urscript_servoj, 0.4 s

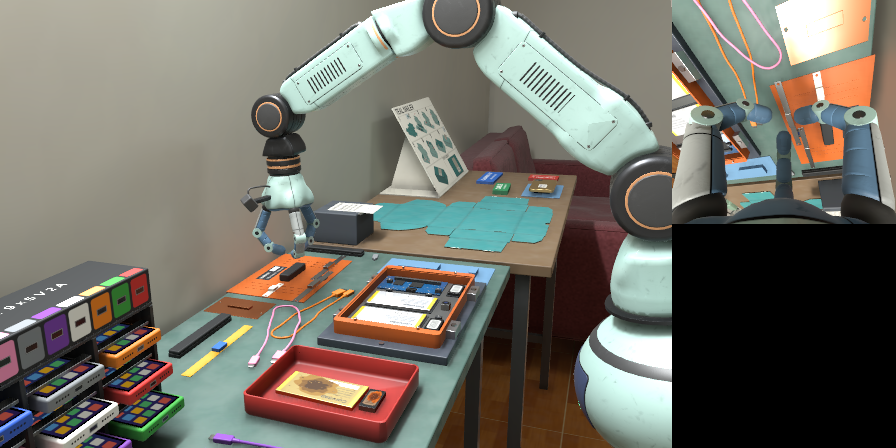R joints 1 31 80 0 61 48, 539 -5 85, -6 0 -100, 66 -75 -4, 27, tips 0 -23 133, 18 11 132, -18 10 132. Torso joints 192. Base. Camera 43 994 445, 37 -89 -26, -93 -37 -3
servoj([0.0096, 0.5494, 1.4018, 0.0023, 1.0632, 0.8354])
rq_move(206)
set_thumb([0.000, -0.023, 0.133])
set_index([0.018, 0.011, 0.132])
set_middle([-0.018, 0.010, 0.132])
set_torso([0.192])
set_base([0.000, 0.000, 0.0000])

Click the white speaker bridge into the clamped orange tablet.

servoj([0.0330, 0.6493, 1.2284, 0.0078, 1.1084, 0.9653])
rq_move(204)
set_thumb([0.000, -0.022, 0.133])
set_index([0.019, 0.011, 0.133])
set_middle([-0.019, 0.011, 0.132])
set_base([0.000, 0.000, -0.0002])
